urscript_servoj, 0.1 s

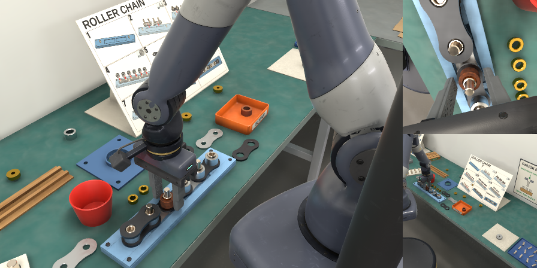R joints -40 36 115 0 29 106, 307 211 38, -1 0 -100, 91 40 -1, 42. Torso joints 505. Base. Camera -181 417 593, 69 -40 -61, -50 -87 0
servoj([-0.7029, 0.6335, 2.0080, 0.0074, 0.5101, 1.8509])
rq_move(158)
set_torso([0.505])
set_base([0.000, 0.000, 0.0000])

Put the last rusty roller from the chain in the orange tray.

servoj([-0.7074, 0.6329, 2.0057, 0.0064, 0.5140, 1.8563])
rq_move(214)
set_base([0.000, 0.000, -0.0003])
